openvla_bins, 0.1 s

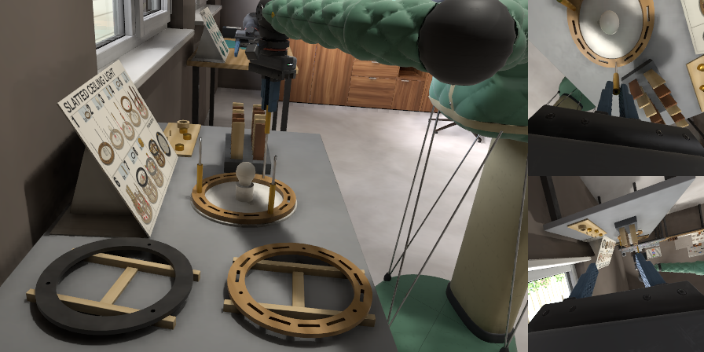R -64 -452 1704, -11 75 -65, 99 10 -6, 66. L 12 -166 1093, -7 91 40, -68 -34 65, 12. Camera 1259, 8 -91 -41

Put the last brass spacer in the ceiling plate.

128 128 128 128 128 128 154 128 134 131 128 128 128 19
